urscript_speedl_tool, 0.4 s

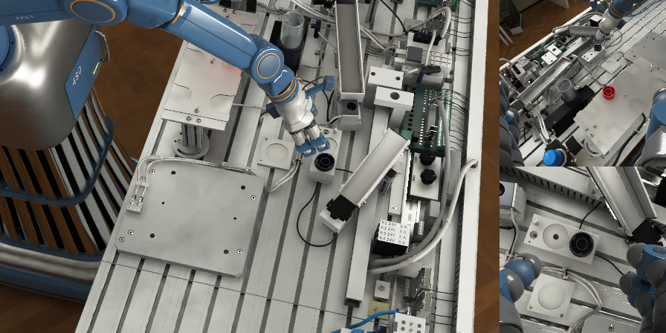R 160 1073 767, 53 84 -6, 5 -10 -99, 69, tips 0 -46 116, 15 45 117, -15 45 117. L -57 832 1134, 58 48 -66, -79 13 -60, 115, tips 0 72 116, 15 -71 117, -15 -71 117. Camera 1227, 3 85 53, 100 -3 0

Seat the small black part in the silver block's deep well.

halt
